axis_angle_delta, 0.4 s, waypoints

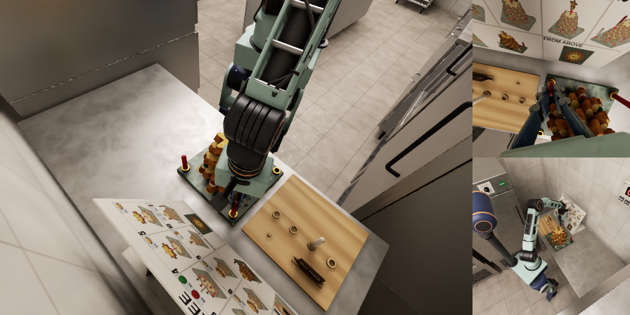R 568 119 102, 0 2 -100, 13 -99 -2, 13. Base. Camera 781 153 608, -55 -14 -82, -40 91 11

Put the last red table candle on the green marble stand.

position: 0.0 0.0 -0.8; gripper: 1.0
base: 0.0 0.0 0.0
